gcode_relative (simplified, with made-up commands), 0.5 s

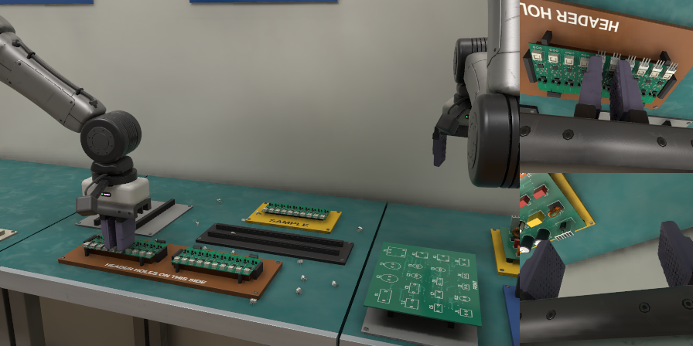R 214 -238 952, 13 -4 -99, 26 97 0, 94. L -46 301 837, 0 0 -100, 1 100 0, 12. Base. Camera -724 -172 1186, 91 31 -28, 32 -95 0

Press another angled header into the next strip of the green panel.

T2 G91 G1 X85.3 Y-8.5 Z15.7 A-0.2 B-6.4 C20.0 S12.3
